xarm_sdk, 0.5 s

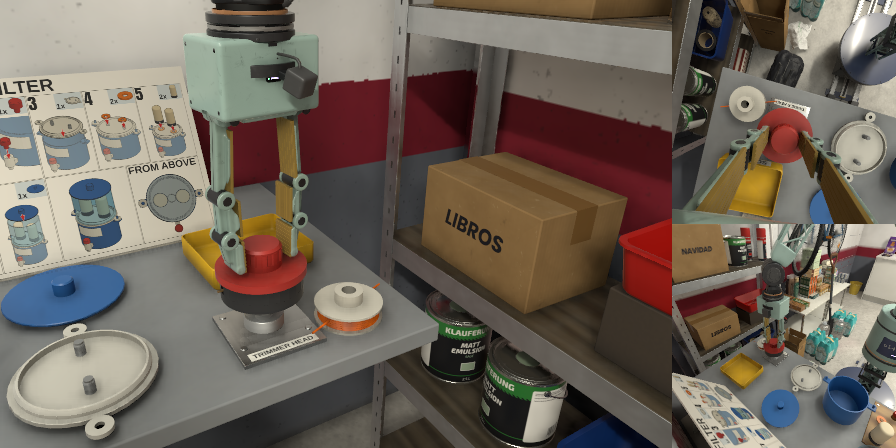R 597 -501 122, 0 0 -100, -14 99 0, 60. Camera 46 -275 423, 78 -47 -42, -51 -86 1
arm.set_servo_cartesian([597.4, -500.5, 122.3, 179.9, 0.0, -171.8])
arm.set_gripper_position(291)

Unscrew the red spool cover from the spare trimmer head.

arm.set_servo_cartesian([597.4, -500.4, 122.3, 179.9, 0.0, -218.7])
